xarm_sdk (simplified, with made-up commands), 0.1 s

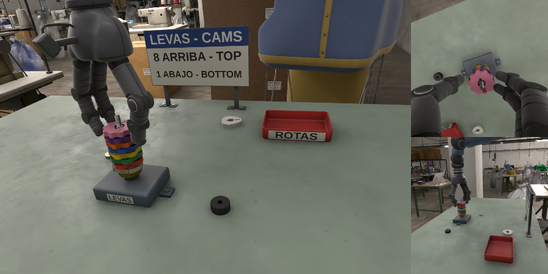R 889 -74 131, 0 0 -100, -7 -100 0, 65, tips 0 -45 177, 15 43 178, -15 42 178. Camera 1140 293 315, -70 -54 -46, -58 81 -8
arm.set_servo_cartesian([888.7, -74.4, 131.4, -179.9, 0.2, -3.8])
arm.set_gripper_position(361)
arm.move_thumb(0.0, -44.6, 176.5)
arm.move_index(15.2, 42.8, 177.7)
arm.move_middle(-15.2, 42.4, 178.0)

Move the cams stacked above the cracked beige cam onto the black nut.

arm.set_servo_cartesian([888.0, -74.7, 98.8, -179.8, 0.0, -3.8])
arm.set_gripper_position(365)
arm.move_thumb(0.0, -45.0, 176.5)
arm.move_index(15.2, 43.4, 177.6)
arm.move_middle(-15.2, 43.4, 177.8)
